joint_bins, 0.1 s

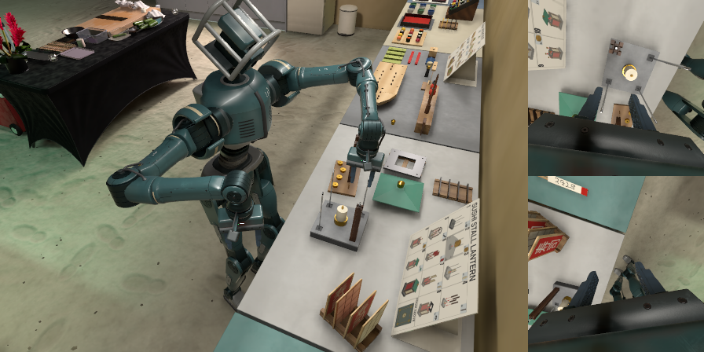R joints 116 76 -103 107 -80 99 -104, 401 -388 324, -1 0 -100, -70 -71 0, 66. L joints 106 23 -109 85 106 -79 -16, 507 92 261, 1 0 -100, -96 -27 -1, 48. Torso joints 488. Base. Camera 843 -791 1086, -50 56 -66, 77 64 -4

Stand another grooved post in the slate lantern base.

129 128 129 128 129 129 128 153 134 146 125 147 127 128 131 110 126 128 128 128
